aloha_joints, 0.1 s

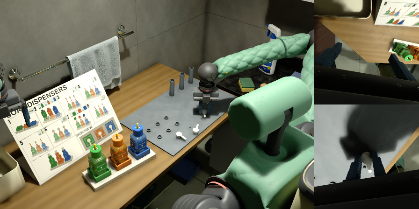R joints 125 60 -123 132 -79 77 -73, 564 -260 851, 0 0 -100, -65 -76 0, 24. L joints 137 76 -106 105 -71 115 -149, 598 557 1137, 0 0 -100, 0 -100 0, 110. Torso joints 460. Camera -268 643 1776, 64 -48 -59, -60 -80 -1
[2.394, 1.323, -1.856, 1.825, -1.239, 2.012, -2.593, 1.00, 2.186, 1.041, -2.152, 2.310, -1.379, 1.346, -1.280, 0.22, 0.460]

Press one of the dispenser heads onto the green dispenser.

[2.394, 1.323, -1.856, 1.825, -1.239, 2.012, -2.593, 1.00, 2.188, 1.041, -2.150, 2.309, -1.375, 1.350, -1.281, 0.00, 0.460]
